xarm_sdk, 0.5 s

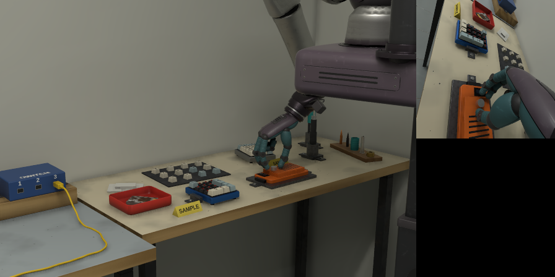R 422 -201 868, 1 0 -100, 62 78 1, 25, tips 14 27 124, 24 67 125, 6 68 125, -10 40 66, -21 39 59. Base. Camera -442 1091 1311, 63 -74 -24, -76 -65 0
arm.set_servo_cartesian([421.8, -201.0, 867.7, 179.5, 0.5, 141.4])
arm.set_gripper_position(225)
arm.move_thumb(14.5, 26.8, 124.2)
arm.move_index(23.6, 66.9, 125.1)
arm.move_middle(6.3, 67.5, 125.4)
arm.move_ring(-9.7, 40.4, 65.7)
arm.move_little(-21.1, 39.0, 59.2)
base.move(0.0, 0.0, 0.0)

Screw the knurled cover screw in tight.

arm.set_servo_cartesian([421.4, -203.9, 866.5, 180.1, 0.2, 218.8])
arm.set_gripper_position(227)
arm.move_thumb(13.7, 26.3, 124.3)
arm.move_index(23.4, 67.1, 125.8)
arm.move_middle(6.3, 66.9, 125.5)
arm.move_ring(-9.8, 40.5, 65.7)
arm.move_little(-21.5, 39.0, 58.7)
base.move(0.0, -0.1, 0.0)
